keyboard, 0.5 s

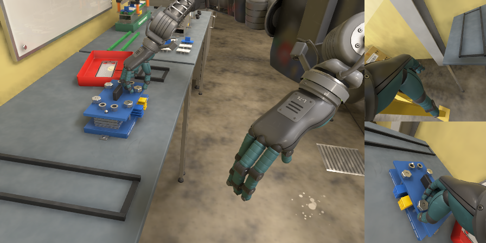R -131 448 865, 2 100 1, -90 2 -44, 36, tips 15 22 124, 24 73 125, 6 73 125, -10 41 65. L 146 305 326, 0 100 0, 85 0 53, 96, tips 15 12 123, 21 -106 124, 4 -106 125, -13 -107 122. Base. Camera 533, 3 56 83, 100 -5 0

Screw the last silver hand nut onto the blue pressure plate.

R> a2 r1 k1 q41 x2 index 1 -2 0 middle 0 -2 0
